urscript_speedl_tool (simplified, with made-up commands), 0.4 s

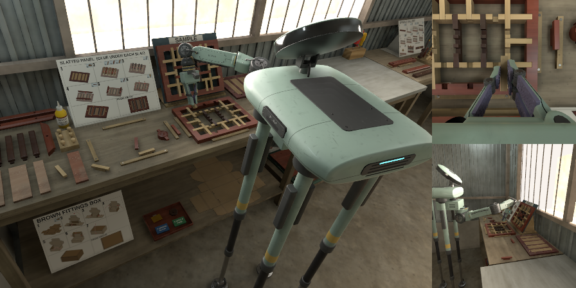R -31 778 1282, 21 91 -37, -86 -1 -52, 13. Base. Camera 861, 7 63 77, 99 -11 0

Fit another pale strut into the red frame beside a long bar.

speedl(in_tool([-0.030, -0.043, 0.033, 0.01, 0.00, -0.02]), a=5)
rq_move(255)
set_base([0.000, 0.000, 0.000])
